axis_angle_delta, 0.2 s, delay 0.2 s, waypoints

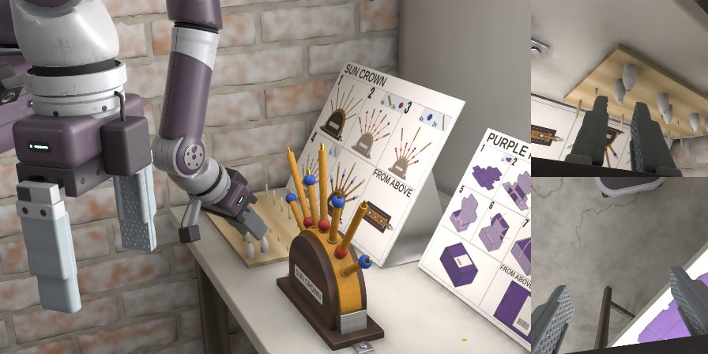R 333 -104 1074, 0 0 -100, 0 100 0, 94. L 178 507 824, 22 60 -77, -94 35 1, 25. Base. Camera 653 -516 1317, -37 86 -34, 92 38 -5

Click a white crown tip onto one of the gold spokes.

right position: 0.0 0.0 0.0
left position: 0.2 0.6 -0.6; rotation: 0.73 -0.27 -0.62 0.1
base: 0.0 0.0 -0.1
